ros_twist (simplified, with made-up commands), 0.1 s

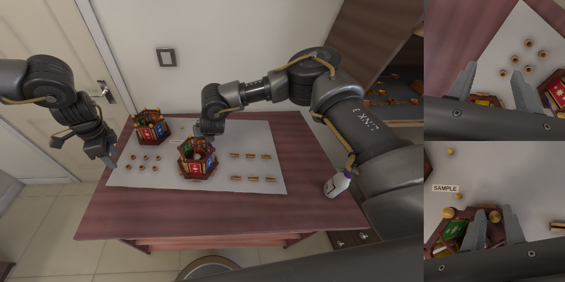R 620 -59 140, 54 4 -84, 8 -100 0, 24. L 498 271 204, -1 0 -100, 98 19 -1, 50. Base. Camera 128 -11 662, 65 -10 -75, -15 -99 0

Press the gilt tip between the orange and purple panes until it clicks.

right_twist: {linear: {x: -0.004, y: 0.000, z: 0.012}, angular: {x: 0.00, y: 0.00, z: 0.00}}
right_gripper: {position: 0.030}
left_twist: {linear: {x: 0.000, y: 0.000, z: 0.000}, angular: {x: 0.00, y: 0.00, z: 0.00}}
left_gripper: {position: 0.050}
cmd_vel: {linear: {x: 0.000, y: 0.000}, angular: {z: 0.00}}
